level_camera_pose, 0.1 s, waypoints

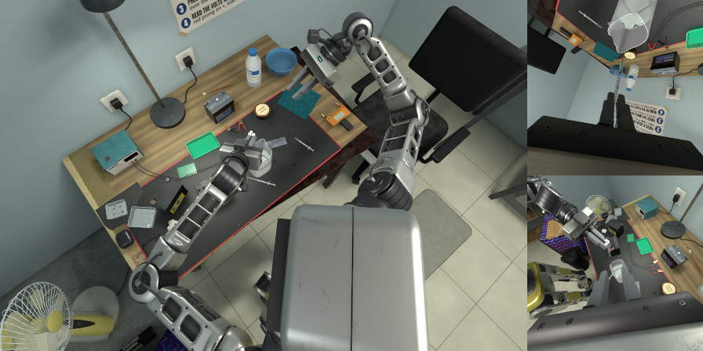R 87 599 469, -65 68 -33, -44 1 90, 23. L -37 707 374, 25 53 81, -97 10 24, 6. Base. Camera 1019, 0 94 34, 100 0 0
R522650367435568467456501590023 L491677344525553581403510524006 B500500500

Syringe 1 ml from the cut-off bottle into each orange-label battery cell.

R523650367435570469457500590023 L495679350529549582405502532005
